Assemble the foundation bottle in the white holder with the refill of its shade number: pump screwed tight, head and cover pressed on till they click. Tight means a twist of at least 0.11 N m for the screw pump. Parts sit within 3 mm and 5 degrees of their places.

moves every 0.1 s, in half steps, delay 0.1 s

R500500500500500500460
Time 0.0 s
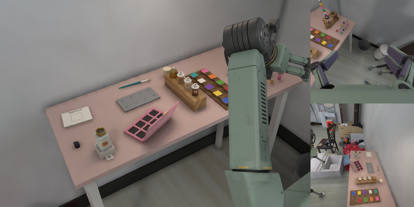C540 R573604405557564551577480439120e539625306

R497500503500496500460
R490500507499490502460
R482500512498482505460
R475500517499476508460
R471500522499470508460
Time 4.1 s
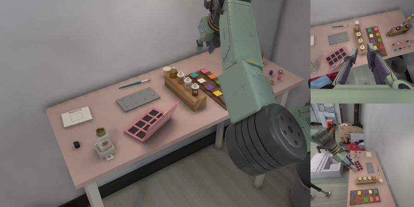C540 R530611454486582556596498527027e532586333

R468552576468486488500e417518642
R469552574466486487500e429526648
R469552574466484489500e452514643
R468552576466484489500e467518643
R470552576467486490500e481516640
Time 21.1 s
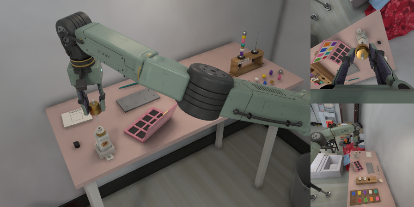C540 R444635414499600500400499496036e518589364

R500508500
hold
hold
R500500500
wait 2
R500512500
R502524501
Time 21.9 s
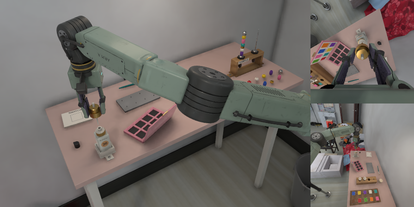C540 R444637414499600500400499496036e518589363

R500532500
R500534500
R500542500
R500550500
R500552500
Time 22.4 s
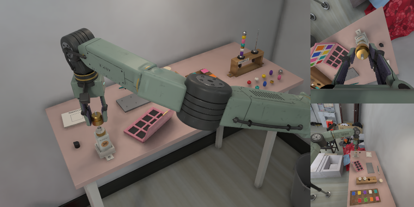C540 R444647414499600500400499496036e517593361

R500548500
R500534500
R500520500
R500508500
R500504500
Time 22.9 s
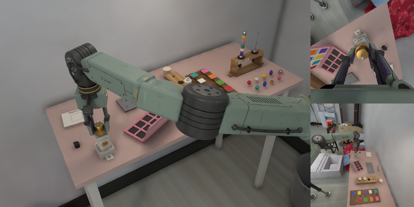C540 R444655414500600500400500496036e516597359

hold
hold
R500502500500524500500
R500502500500554500500
R500502500499582502500
R500502500497596501500
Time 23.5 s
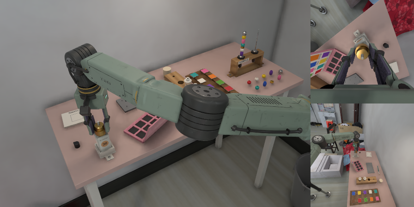C540 R444655414500600500402500521036e516598359

R498504499497606501500
R498504499498604499500
R498502499500580500500
R500502500500554500500
R500502500500540500500
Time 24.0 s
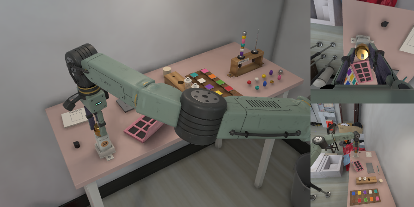C540 R444655414500600500448500586036e515600359

R500502500500536500500
R500502500500534500500
R500502500500534500500
R500502500500536500500
R500502500500536500500
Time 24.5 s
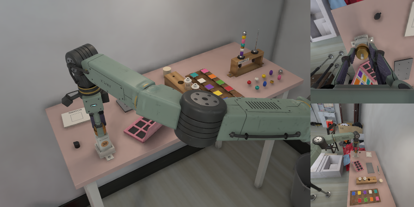C540 R444655414499600500479500598036e515601358

R498502499500534500500
R498502499500536500500
R500502500500536500500
R500502500499540502500
R498502499497564501500
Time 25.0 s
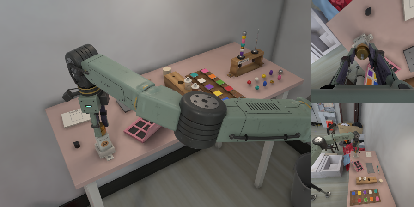C540 R444655414499600500512500599036e515602358

R498502499498590499500
R498502499498604499500
R498502499497604501500
R498502499499580502500
R498502499500554500500
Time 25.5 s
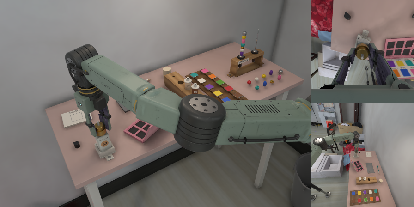C540 R444656414499600500580501560036e515604357

R498502499497540501500
R500502500497536501500
R500502500499534502500
R498502499499540502500
R498504499497564501500
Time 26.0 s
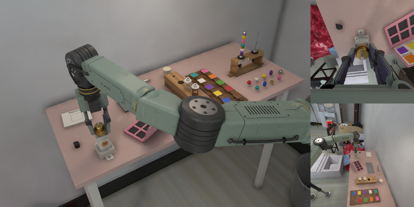C540 R444656414499600501596501528036e514604357

R497504501497590501500
R497504501497604501500
R497504501499608502500
R499504502499608502500
R499502502499606502500
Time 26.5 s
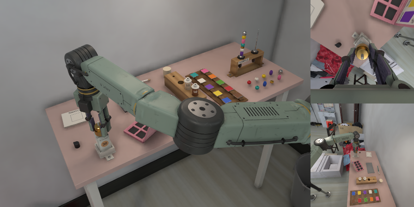C540 R444656414500600501585501447036e514606358

R499502502499608502500
R499502502499608502500
R499502502499590502500
R499502502500568500500
R500502500500536500500
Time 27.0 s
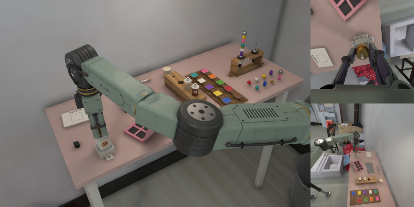C540 R444656414499600500513500401036e514607358

hold
hold
R500502500500500500514
R500502500500500500510
hold
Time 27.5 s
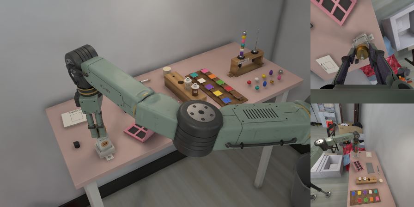C540 R444656414499600501503501400038e514607358

hold
R500500500500496500500
R500500500500474500500
R500500500500448500500
R500500500500420500500
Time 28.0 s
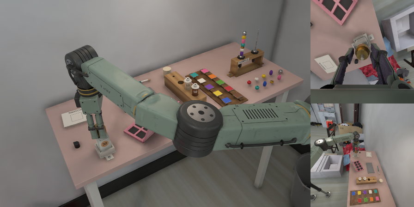C540 R444656414500600500515501401046e514607358

R500500500500402500500
R500500500502394501500
R500500500502392501500
R500500500502392501500
R498500499500390500500
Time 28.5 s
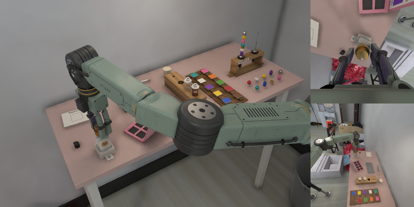C540 R444656414499600500586501450046e514606357

R499500497500392500500
R500498500502392501500
R502498501502392501500
R500500500502392501500
R500502500500392500500
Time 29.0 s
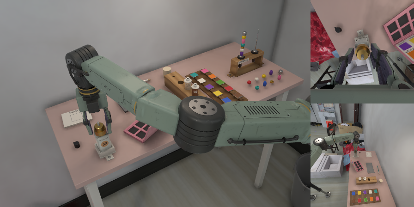C540 R444656414499600500590501543046e515604358

R500500500500392500500
R502498501502392501500
R501500498502392501500e502498496
R501500498502394501500
R500502500500392500500
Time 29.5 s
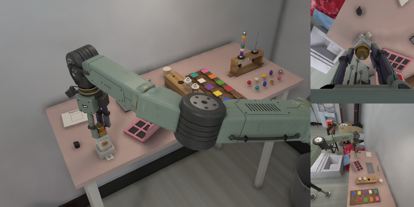C540 R444656414499600500516500599046e515602358

R502500501500390500500
R501500503502390501500
R500500500502392501500
R500500500502390501500
R500500500500394500500
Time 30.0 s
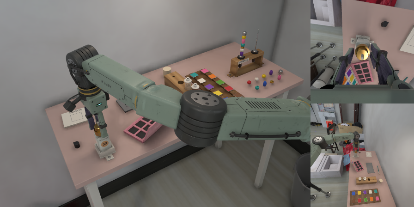C540 R444656414499600500427500568046e515599358

R499500502500394500500
R499498502502410501500
R500498500502434501500
R500500500503462499500
hold
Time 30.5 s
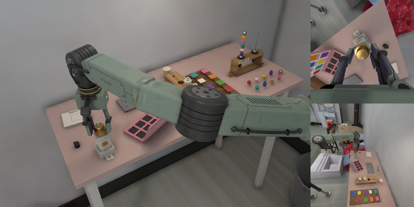C540 R444656414499600500400499498046e516597359

R500502500500498500500
R500500500498502499460
R501500498500500500460
R500500500500500500460
R500500500500500500460
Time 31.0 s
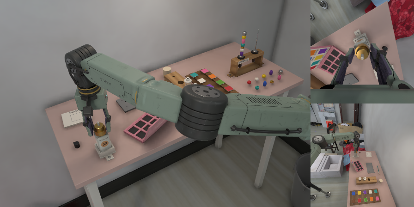C540 R444656414500600500400500495037e516597359

hold
hold
R500500500500504500500
R500500500500526500500
R500500500500552500500
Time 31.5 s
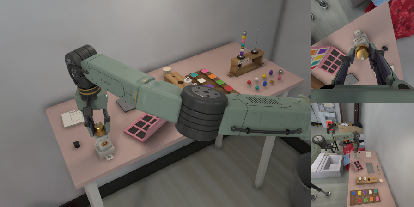C540 R444656414500600500400500498036e516598359

R501500498500578500500
R501500498500598500500
R500500500497606501500
R500500500497608501500
R498500499498610499500
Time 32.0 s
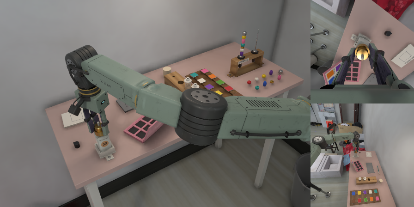C540 R444656414500600500428500569036e515600359

R498500499500610500500
R498500499500610500500
R498500499499608502500
R498500499499608502500
R498500499499608502500
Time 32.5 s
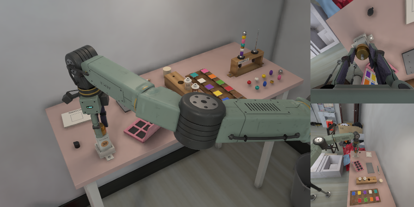C540 R444656414500600500517500599036e515603358

R498500499497610501500
R498500499497608501500
R498500499499608502500
R498500499499608502500
R498500499497610501500
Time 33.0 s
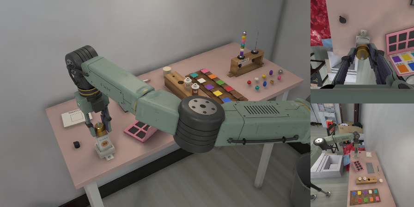C540 R444657414499600501591500541036e514605357

R498500499497608501500
R498500499499610502500
R498500499499610502500
R499500502499608502500
R499500502499608502500
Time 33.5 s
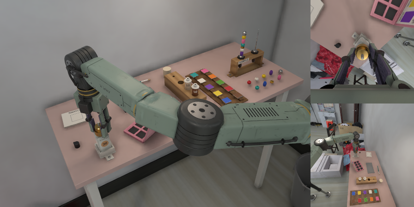C540 R444657414500600501585500448036e514607358

R499500502499610502500
R499500502499606502500
R499500502499588502500
R500500500499566502500
R500500500500536500500
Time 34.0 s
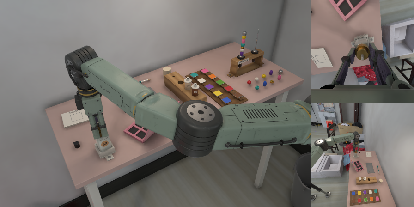C540 R444657414500600500514500401036e514608358

R500500500500514500500
hold
hold
R500500500502500501515
R500500500502500501510
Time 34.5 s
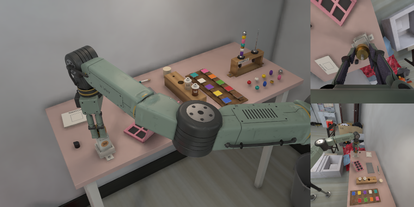C540 R444657414500600500503500400036e514608358

hold
hold
hold
hold
R500500500500486500500
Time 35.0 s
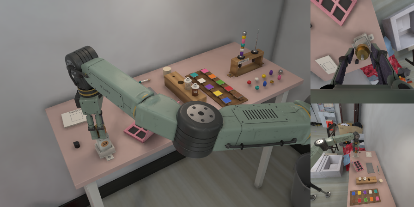C540 R444657414500600501503501400046e514608357

R500500500500462500500
R500500500500434500500
R500500500500408500500
R498500499500392500500
R498500499502388501500
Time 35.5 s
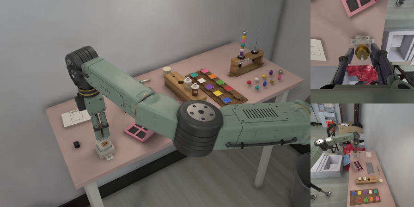C540 R444657414499600500562500422046e514607358

R500500500502386501500
R501500498502384501500
R501500498500386500500
R501500498500386500500
R500498500502384501500
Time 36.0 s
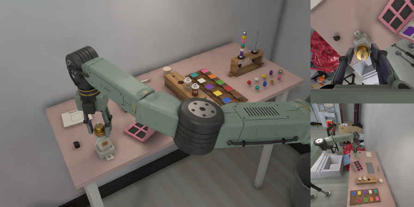C540 R444657414499600500599501512046e514605358

R500498500502386501500
R500500500502386501500
R502502501502386501500
R502500501500384500500
R501498498500386500500
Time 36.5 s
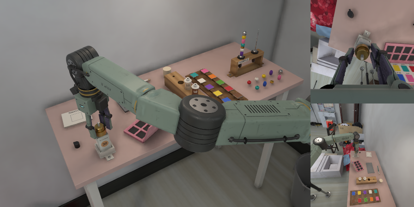C540 R444657414499600500541501591046e515603358

R500500500502386501500e500498500
R500500500502386501500
R502500501502386501500
R501500503502386501500
R500500500500388500500
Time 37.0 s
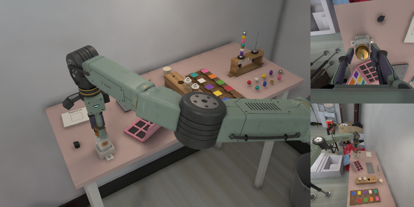C540 R444657414499600500442500582046e515601358

R500500500501388498500
R499500502502386501500
R499500502502384501500
R500498500502400501500
R500500500500418500500
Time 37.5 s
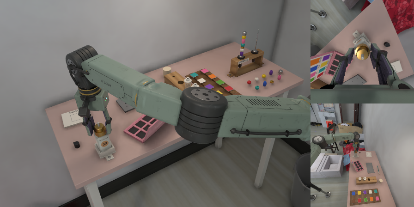C540 R444657414499600500400499497046e516598359

R500500500500448500500
R500500500500476500500
hold
R500500500
R500500500500502500460
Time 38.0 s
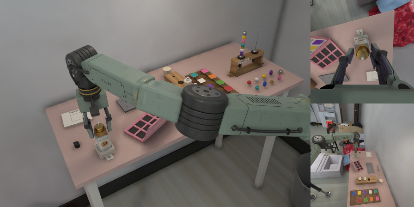C540 R444657414500600500404499473046e516597359

R500500500500500500460
R500500500500500500460
R500500500500500500460
hold
hold
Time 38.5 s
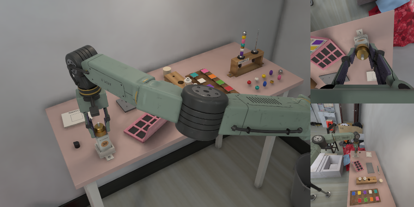C540 R444657414500600500404499473036e516597359

hold
hold
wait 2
R500500500500526500500
R500500500500554500500
R500502500500576500500
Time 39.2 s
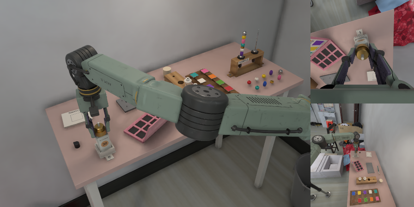C540 R444657414499600500401499484036e516598359

R500502500498590499500
R500502500498598499500
R500502500498600499500
R501502498500600500500
R501502498498600499500
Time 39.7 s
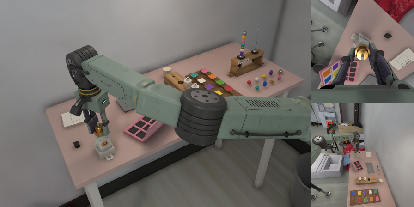C540 R444657414499600500422500562036e515600358

R500502500498600499500
R500502500498600499500
R500502500498598499500
R498502499498600499500
R498502499498600499500
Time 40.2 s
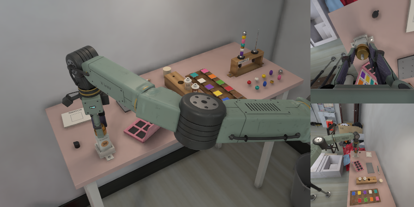C540 R444657414499600500499500600036e515603358

R498502499497600501500
R500502500499592502500
R498502499499582502500
R498502499499568502500
R498502499497558501500
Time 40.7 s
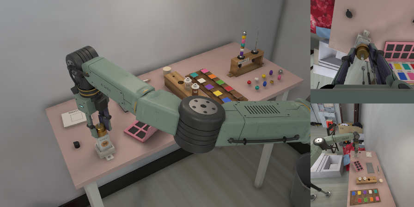C540 R444657414499600500572500570036e514604357

R498502499499548502500
R498502499499538502500
R498502499499528502500
R498502499499522502500
hold
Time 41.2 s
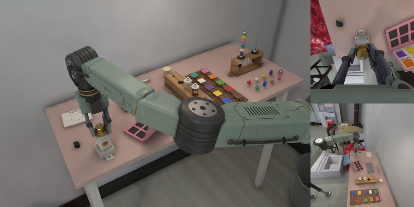C540 R444657414500600501591500541036e514605357

hold
R498502499499502502500
hold
hold
R498502499499500502514
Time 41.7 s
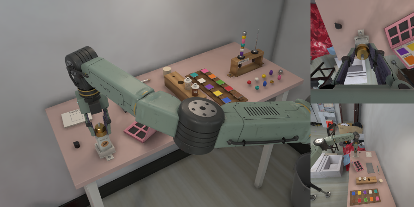C540 R444657414500600501593500537036e514605357

hold
hold
R500498500499500502500
hold
hold
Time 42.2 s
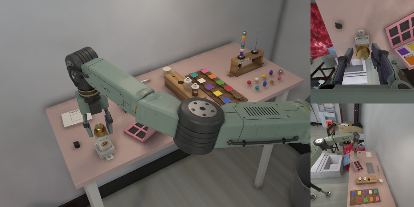C540 R444657414499600500593501537050e514605357

hold
R500482500
R500460500
R499430502
R497414501500500500481
R488416503504500502500
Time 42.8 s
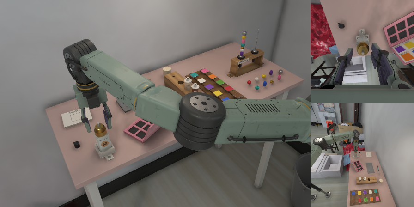C540 R443647414499600500593501537050e515599360

R474426504507500503500
R468458508518500508500
R471488507528498510500
R470508504534498513500
R467514505533498515500
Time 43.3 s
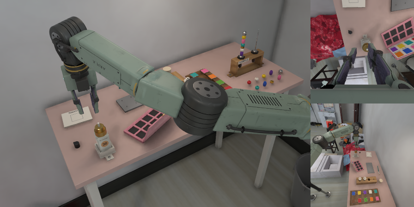C540 R437635415493599515593501538031e516598359

R466520507533498515500
R466524507536498514500
R464528506536500514500
R467530505533500515500
R471532507533498515500
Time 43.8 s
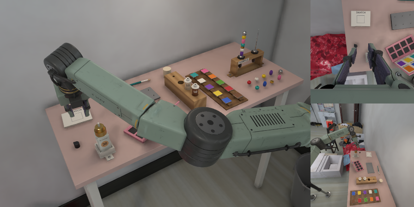C540 R428640417481588544592500539031e517610347

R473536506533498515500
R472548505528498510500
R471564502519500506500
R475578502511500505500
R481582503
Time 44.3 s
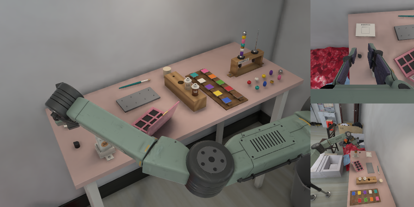C540 R421653418473574562592500540031e517626343

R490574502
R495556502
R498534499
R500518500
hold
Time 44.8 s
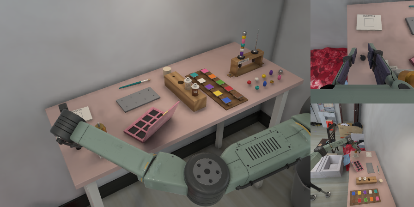C540 R419668419472573563592500540031e518633343

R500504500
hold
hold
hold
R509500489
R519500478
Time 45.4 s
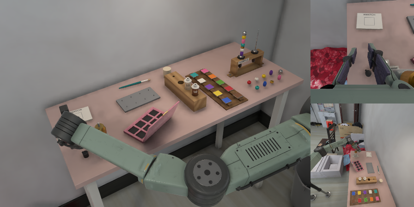C540 R419669418472573563592500540031e518634342

R529502465
R535502461
R534502463499500497500
R529502469
R518502480
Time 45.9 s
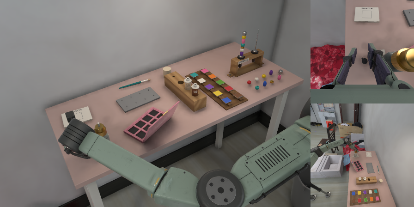C540 R426669410472573562591500541031e524635331

R510502487500500500500
R504500495
hold
R500500500
hold
hold
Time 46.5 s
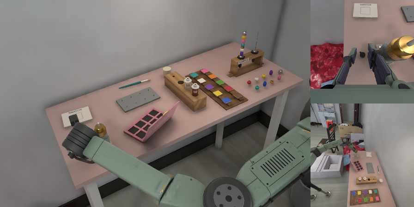C540 R428669407472573562591500541031e526636329

R502512501
R502526501
R502534501
R500528500
R500518500
R500510500
